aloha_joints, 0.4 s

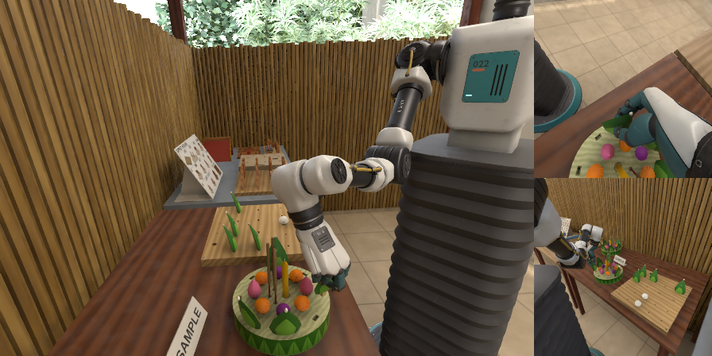R joints 38 -7 68 18 -109 -62, 500 -127 110, -27 -24 -93, 21 93 -29, 9, tips 15 34 125, 24 56 126, 6 58 126, -10 43 56, -22 42 51. Torso joints 448. Base. Camera 888 131 493, -62 -71 -33, -74 67 -4
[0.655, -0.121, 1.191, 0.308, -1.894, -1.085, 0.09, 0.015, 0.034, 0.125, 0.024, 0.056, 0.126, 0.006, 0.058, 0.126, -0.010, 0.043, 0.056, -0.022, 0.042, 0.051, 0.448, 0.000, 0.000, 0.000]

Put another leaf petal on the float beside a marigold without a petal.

[0.847, -0.138, 0.797, 0.292, -1.774, -1.409, 0.00, 0.016, 0.047, 0.121, 0.022, 0.049, 0.124, 0.006, 0.052, 0.123, -0.010, 0.043, 0.056, -0.021, 0.041, 0.052, 0.448, 0.000, 0.000, 0.000]
